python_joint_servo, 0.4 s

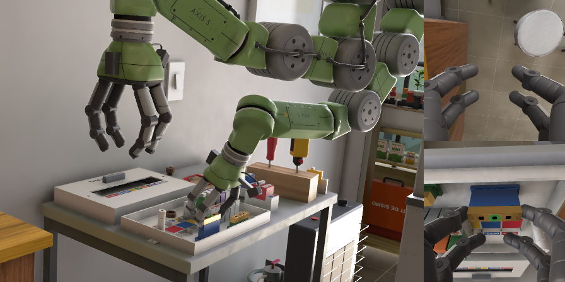R joints -74 25 5 66 121 108 129, 320 274 900, 42 -1 -91, 1 100 -1, 55, tips 18 -35 147, 18 36 147, -18 19 144, -18 -19 144. L joints 74 1 83 33 108 162 40, 207 643 1125, 0 0 -100, -99 -11 0, 39, tips 18 28 146, 18 -27 146, -18 -27 146, -18 28 147. Torso joints 833. Base. Camera -369 1241 1313, 57 -80 -21, -80 -59 8
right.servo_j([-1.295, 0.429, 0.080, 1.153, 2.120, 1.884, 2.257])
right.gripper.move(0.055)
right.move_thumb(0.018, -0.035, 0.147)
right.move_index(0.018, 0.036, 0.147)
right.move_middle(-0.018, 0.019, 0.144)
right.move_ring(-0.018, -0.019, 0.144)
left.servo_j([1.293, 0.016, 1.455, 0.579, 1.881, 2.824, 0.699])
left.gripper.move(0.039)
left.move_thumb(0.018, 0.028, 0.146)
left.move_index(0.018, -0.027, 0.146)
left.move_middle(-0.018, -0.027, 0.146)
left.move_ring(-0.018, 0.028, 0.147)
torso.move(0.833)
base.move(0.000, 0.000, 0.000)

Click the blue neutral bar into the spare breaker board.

right.servo_j([-1.295, 0.432, 0.074, 1.146, 2.127, 1.870, 2.270])
right.gripper.move(0.039)
right.move_thumb(0.018, -0.021, 0.144)
right.move_index(0.018, 0.017, 0.143)
right.move_middle(-0.018, 0.018, 0.143)
right.move_ring(-0.018, -0.018, 0.143)
left.servo_j([1.293, 0.017, 1.453, 0.579, 1.882, 2.824, 0.700])
left.gripper.move(0.038)
